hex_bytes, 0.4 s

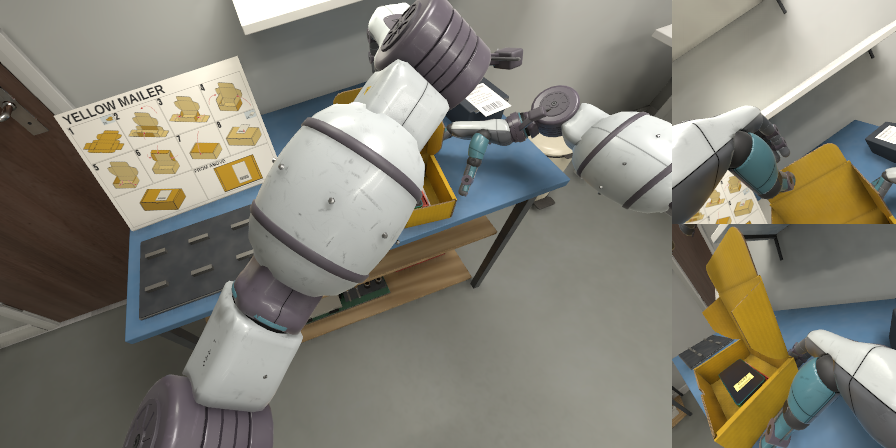R 176 604 523, -60 64 -48, -63 0 78, 119, tips 21 -14 152, 30 129 153, 5 130 154. L 51 331 508, -9 89 44, 17 45 -88, 27, tips 22 -34 153, 30 -81 155, 6 -82 155. Base. Camera 1426, -10 83 55, 99 12 0

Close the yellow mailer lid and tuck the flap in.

8008008008008008000008008008008008008008008008007FC6DB88B80A7FB804C48800800800800800800800800800800800800
